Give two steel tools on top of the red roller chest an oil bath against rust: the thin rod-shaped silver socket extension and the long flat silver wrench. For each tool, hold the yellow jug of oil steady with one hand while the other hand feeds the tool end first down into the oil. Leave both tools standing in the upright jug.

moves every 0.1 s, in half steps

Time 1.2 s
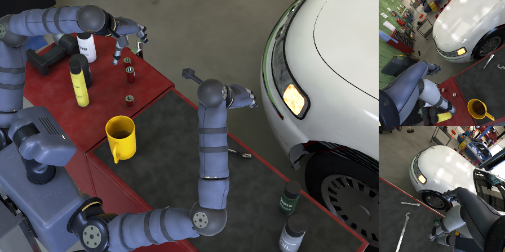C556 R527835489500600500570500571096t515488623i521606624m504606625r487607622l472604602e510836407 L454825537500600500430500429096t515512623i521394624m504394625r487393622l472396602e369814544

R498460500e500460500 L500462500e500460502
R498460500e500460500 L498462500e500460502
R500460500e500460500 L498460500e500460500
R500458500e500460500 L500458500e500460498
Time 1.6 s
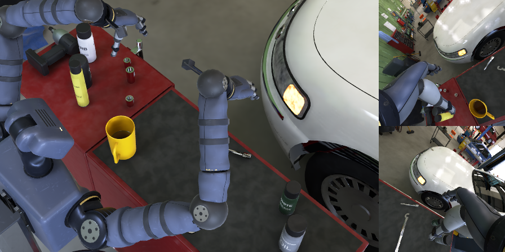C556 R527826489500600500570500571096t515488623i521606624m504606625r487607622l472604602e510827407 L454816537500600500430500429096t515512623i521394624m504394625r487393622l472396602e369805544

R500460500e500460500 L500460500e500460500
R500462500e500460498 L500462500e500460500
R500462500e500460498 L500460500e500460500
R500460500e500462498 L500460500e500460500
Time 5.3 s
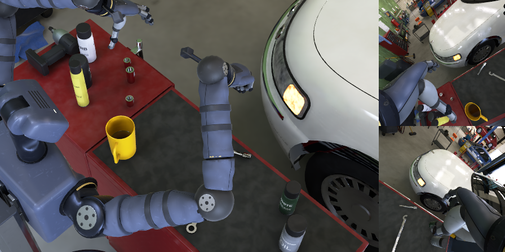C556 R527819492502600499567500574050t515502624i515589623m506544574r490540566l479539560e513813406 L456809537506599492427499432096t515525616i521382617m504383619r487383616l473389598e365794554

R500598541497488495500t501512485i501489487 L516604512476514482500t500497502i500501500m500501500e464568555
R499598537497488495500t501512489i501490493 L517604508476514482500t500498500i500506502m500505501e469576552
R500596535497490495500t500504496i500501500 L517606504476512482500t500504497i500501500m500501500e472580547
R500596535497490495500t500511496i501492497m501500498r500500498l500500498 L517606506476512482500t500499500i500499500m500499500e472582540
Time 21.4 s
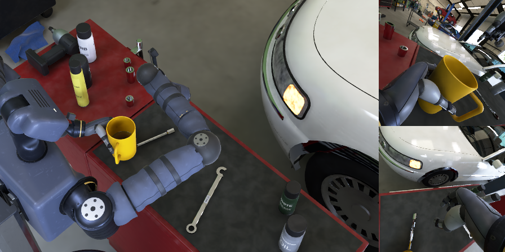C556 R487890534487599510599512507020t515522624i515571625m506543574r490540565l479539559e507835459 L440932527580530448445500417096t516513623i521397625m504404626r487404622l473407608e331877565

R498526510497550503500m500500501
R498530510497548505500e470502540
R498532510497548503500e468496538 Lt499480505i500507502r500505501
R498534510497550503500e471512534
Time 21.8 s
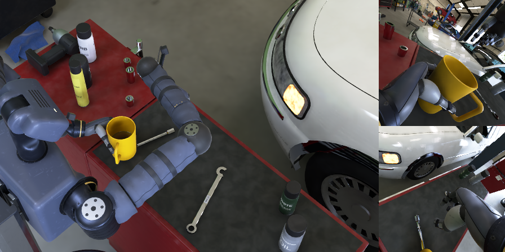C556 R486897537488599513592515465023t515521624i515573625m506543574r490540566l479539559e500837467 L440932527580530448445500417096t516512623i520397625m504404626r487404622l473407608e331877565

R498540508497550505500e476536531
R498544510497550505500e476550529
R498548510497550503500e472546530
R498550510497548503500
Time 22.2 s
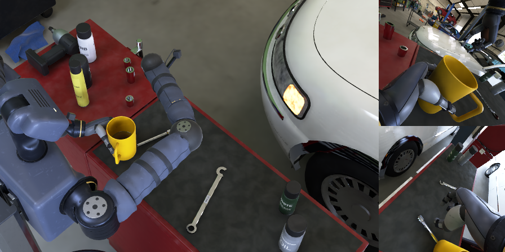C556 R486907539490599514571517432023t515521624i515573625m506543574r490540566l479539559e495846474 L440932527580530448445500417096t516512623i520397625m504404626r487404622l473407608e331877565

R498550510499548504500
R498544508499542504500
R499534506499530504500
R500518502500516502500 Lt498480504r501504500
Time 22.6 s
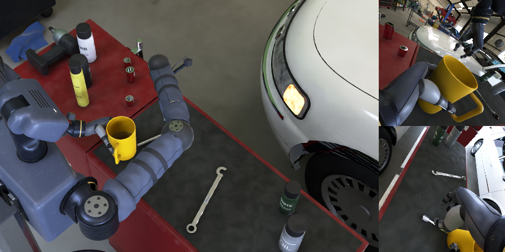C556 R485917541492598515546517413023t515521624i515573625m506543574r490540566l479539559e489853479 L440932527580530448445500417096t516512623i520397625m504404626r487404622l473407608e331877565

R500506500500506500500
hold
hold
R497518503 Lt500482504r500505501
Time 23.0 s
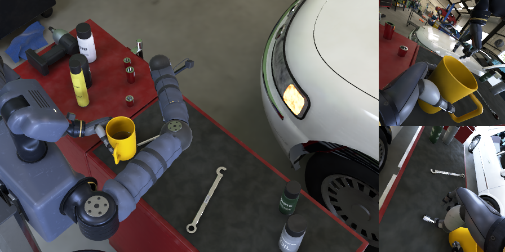C556 R485918541492599515544517412023t515521624i515573625m506543574r490540566l479539559e488854479 L440932527580530448445500417095t514510623i520397625m504404626r488404622l473407608e331877565

R496538507
R493558513
R490568514 Lr500504500
R491570512
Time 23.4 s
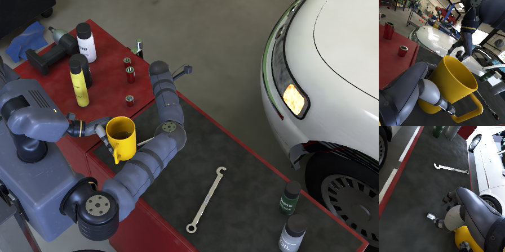C556 R484930544492599515544517412023t515521624i515573625m506543574r490540566l479539559e483861482 L440932527580530448445500417096t514513623i520397625m504404626r487404622l473407608e330877565

R493562511
R494552507e472540504
R497542503e480536499 Lt501479505
R500534500e484522500
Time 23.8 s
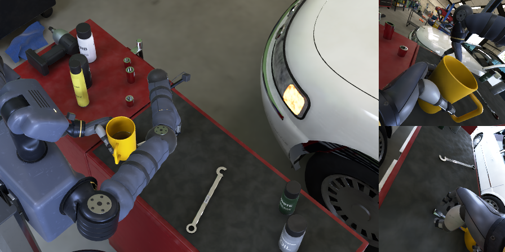C556 R482942545492599515544517412023t515521624i515573625m506543574r490540566l479539559e477869484 L440932527580530448445500417096t514513623i520397625m504404626r487404622l473407608e331877565

R500526500
R500514500500498498500
hold
hold
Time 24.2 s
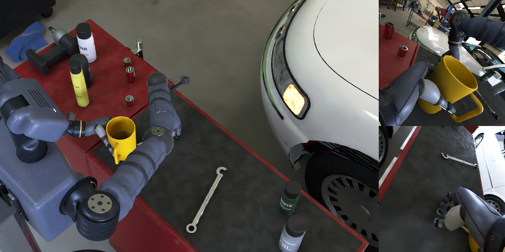C556 R482945545493599515545517412023t515521624i515573625m506543574r490540566l479539559e475871485 L440932527580530448445500417096t515512623i520397625m504404626r487404622l473407608e331877565

Rt501504500i500496500
hold
R500504500t500504500i500495500
Rt500504500i500495500
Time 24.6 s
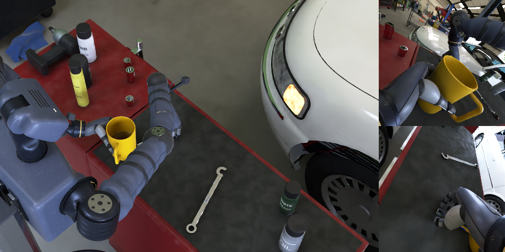C556 R483945545493599515545517412018t515524624i515570625m506543574r490540566l479539559e475871485 L440932527580530448445500417096t515512623i520397625m504404626r487404622l473407608e331877565

R500502500
Rt500503500i500495500
Rt500503500i500495500
Rt500503500i500495500
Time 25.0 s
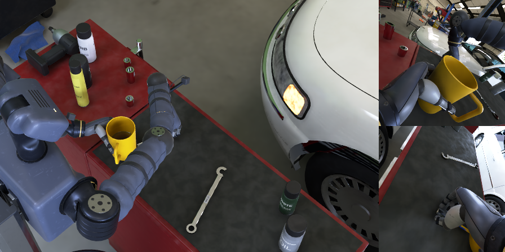C556 R483945545493599515545517412012t515528624i515565625m506543574r490540566l479539559e475871485 L440932527580530448445500417096t515512623i520397625m504404626r487404622l473407608e331877565

Rt500503500i500495500
Rt500504500i501495500
Ri500499500
Ri501496499r500500499
Rt500506498i501492497m500500498r500500498l500501498
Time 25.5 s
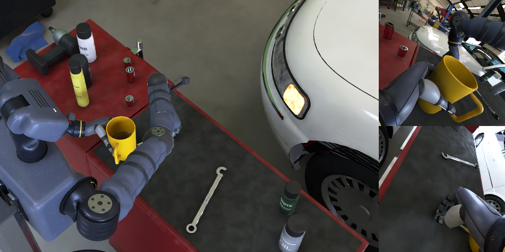C556 R482945545493599515545517412007t515530625i516562626m506543574r490540566l479539559e475871484 L440932527580530448445500417096t515512623i520397625m504404626r487404622l473407608e331877565

Rt501510497i502488496m500500497r500500497l501500497
Rm500500497r500500497l501501497
Rt501511497m500500497r500500497l501501497
Ri501489497m500500497r500500497
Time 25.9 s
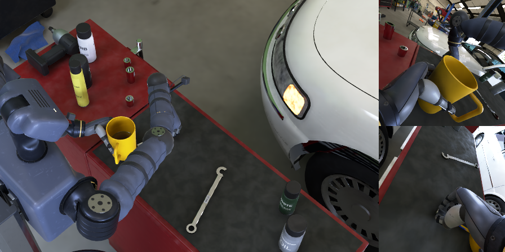C556 R482945545493599515545517412006t515531624i516560625m506544571r490540563l479540556e475871484 L440932527580530448445500417096t515512623i520397625m504404626r487404622l473407608e331877565

Rm500500497r500500497l500500498
R500502500m500500497r500500497l500500498
hold
Rm500500497r500501497l500501498
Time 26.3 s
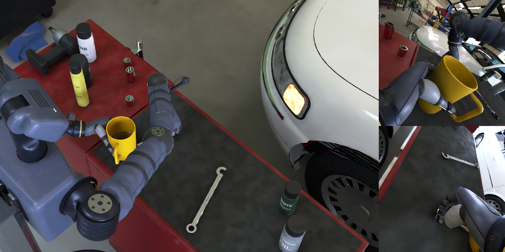C556 R483945545493599515545517412006t515531624i516560625m506544568r491540559l479540553e475871485 L440932527580530448445500417096t515512623i520397625m504404626r487404622l473407608e331877565

Lt501480505r500505501
hold
Rm500500497r499501498l500501499
hold
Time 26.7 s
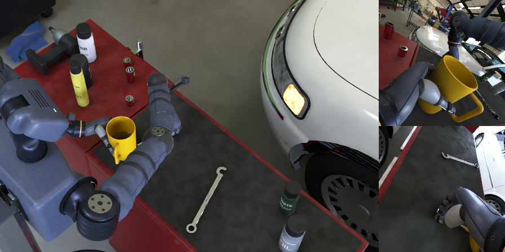C556 R483945545493599515545517412006t515531624i516560625m507544565r490541557l479541552e475871485 L440932527580530448445500417096t515512623i520397625m504404626r487404622l473407608e331877565

hold
R501486496m500501499r500501499
R503470495500500502500
R506458493
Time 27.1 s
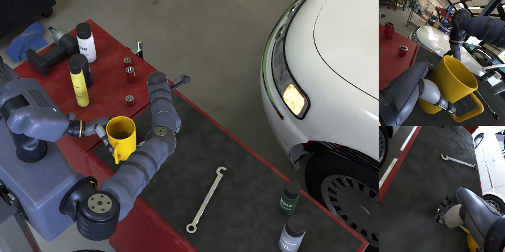C556 R483942545492599515545517412007t515531624i516560626m507545563r490542556l478542551e477869484 L440932527580530448445500417096t516512623i520397625m504404626r487404622l473407608e331877565

R504452491
R504444491502502500500
R504438491
R505436489500500502500t500507498i501494498
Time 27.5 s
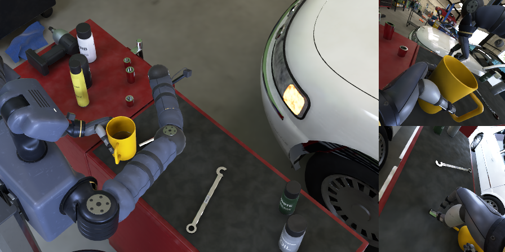C556 R484932543492598516544518412000t516538622i517552623m507545563r490543556l478542551e485863481 L440932527580530448445500417096t516512623i520397625m504404626r487404622l473407608e331877565

R505438489i501496499
R504454493t499497502i499503502m500499511r500498510l501497508
Rt499498502i499502502 Lt499481504r500504500
Rt499499502i499501502
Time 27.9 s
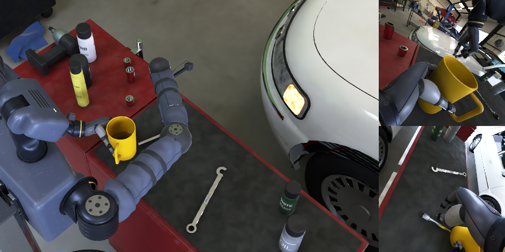C556 R484921541491598516544518412000t515537623i516553625m507543571r490540563l479539557e488858479 L440932527580530448445501417096t516511623i520397625m504404626r487404622l473407608e331877565

R500500500t500503501i500498501r500500503 L500500500500500500500
Rt500500501i500499500
R498508501499502494500t500490500i499513499
R495524505499502487500t500482500i498521501
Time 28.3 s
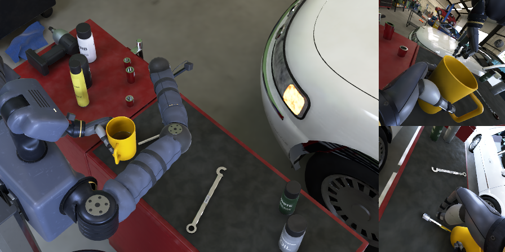C556 R484922542493599516544517412000t515536625i516554626m507544574r490540566l479539559e487858480 L440932527580530448445501417095t515511623i520397625m504404626r487404622l473407608e331877565

R490534508500504482500i499519500
R487538509501506480500
R488540507499504479500
R490540508499504479500
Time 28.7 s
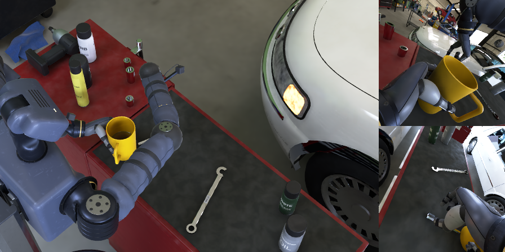C556 R483930543508599515543510410023t515521625i515573626m507544574r490540566l479539559e480862484 L440932527580530448445501417095t515511623i520397625m504404626r487404622l473407608e331877565

R492538508500504482500
R494534507499504485500e460536511
R495534503498502489500
R496534501500502492500
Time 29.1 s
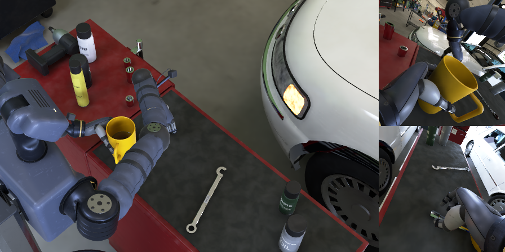C556 R482937545519597514542505409023t515520625i515573626m507544574r490540566l479539559e471869487 L440932527580530448445501417095t515511623i520397625m504404626r487404622l473407608e331877565

R498530501
R500526502500500498500
R500524500
R500524500e486522499
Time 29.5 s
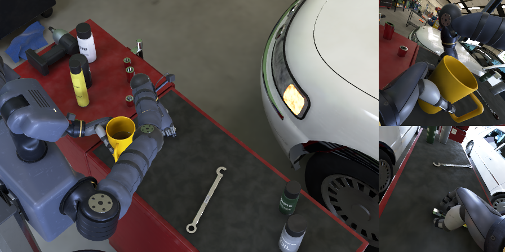C556 R481944545522597514541504409023t515520625i515573626m507544574r490540566l479539559e467873487 L440932527580530448445501417095t515511623i520397625m504404626r487404622l473407608e331877565

R500516500e488520497
Re494508499
hold
R500502500
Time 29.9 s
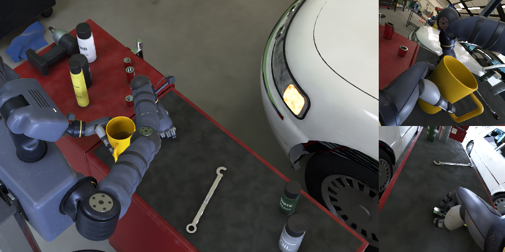C556 R481946545522597514541503409023t515520625i515573626m507544574r490540566l479539559e465875487 L440932527580530448445501417095t515511623i520397625m504404626r487404622l473407608e331877565

Rt500503500i499498500
Rt500507500i500495500
hold
Rt500506500i500494500
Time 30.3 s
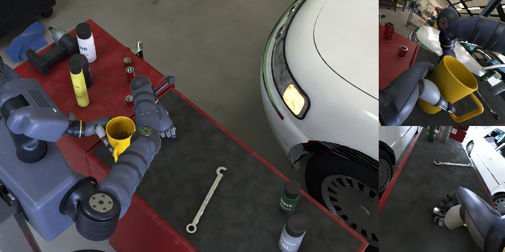C556 R481946545522597514541503409017t515526625i515570626m507544574r490540566l479539559e465875487 L440932527580530448445501417095t515511623i520397625m504404626r487404622l473407608e331877565

Rt500505500i500494500
Rt500505500i500494500
Rt500504500i500493500
Rt500505500i501493500
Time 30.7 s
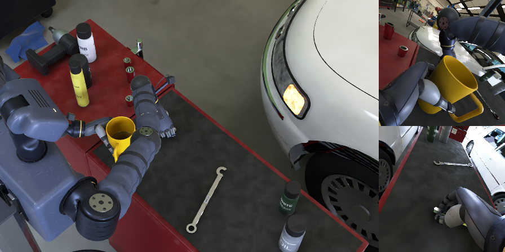C556 R481946545522597514541503409009t515531625i515565626m507544574r490540566l479539559e465875487 L440932527580530448445501417095t515511623i520397625m504404626r487404622l473407608e331877565

Rt500505500i501493500
R500504500t500502499i500496499
Rt500506498i501492497m500500499r500500499
Rt501510496i502488496m500500497r500500497l500500498
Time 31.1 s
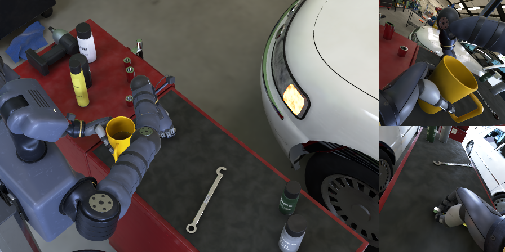C556 R481946545522597514541503409006t515532625i515562626m507544574r490540566l479539559e465875487 L440932527580530448445501417095t515511623i520397625m503404626r487404622l473407608e331877565

Rt501513496i502487496l501500497
Rm500500497r500500497
Rm500500497r500500497l501501497
Rm500500497r500500497
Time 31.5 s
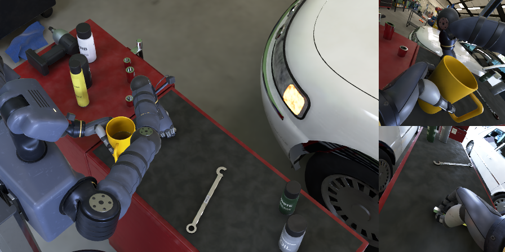C556 R481946545522597514541503409005t515533624i516561626m507544570r490540562l480539556e465875487 L440932527580530448445501417095t515511623i520397625m503404626r487404622l473407608e331877565

Rm500500497r500500497l500500498
Rm500500497r500500497l500500498
R500494500
R500484500499500504500m500500497r500501497l500501498
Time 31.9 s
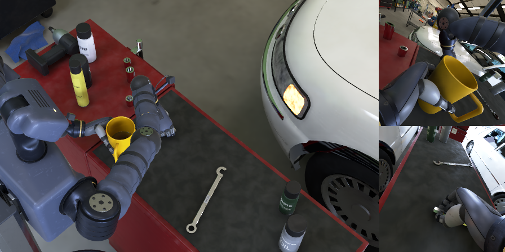C556 R481946545522597514541503409005t515533624i516561626m507544566r490540559l479539553e466875487 L440932527580530448445501417095t515511623i520397625m504404626r487404622l473407608e331877565

R500474500499500506500t501510497i501490497m500500497
R500468498496500507500t501506498i501494498l500501499
R501460496496500507500t501507498i501493498m499500500r499502500l500501500
R497456497496500509500t501508498i501492498
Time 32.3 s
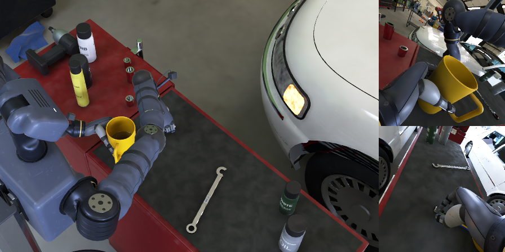C556 R481939545517598512541504409006t515532624i515561626m507544564r490541557l479541552e469871487 L440932527580530448445501417095t515511623i520397625m504404626r487404622l473407608e331877565

R495452495495500511500t501510497i501491497
R493448494495500513500t501511497i501489497m500500499r500501499
R491444494494500515500t501512497i502488496l500501499
R488442491492500515500i502488496m500501499e516460504
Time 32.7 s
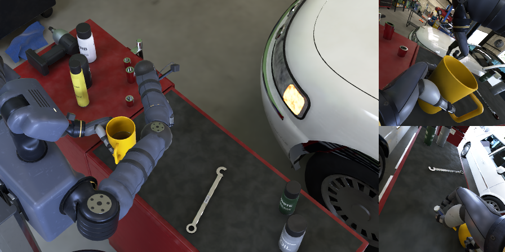C556 R479928543507599508541504409005t515533624i515561626m506544564r490543557l478541552e474866486 L440932527580530448445501417095t515511623i520397625m503404626r487404622l473407608e331877565

R488448491492500515500m500501499e514450503
R488460491493500513500e507454504
R491476494496500507500e506472499
Re502490500
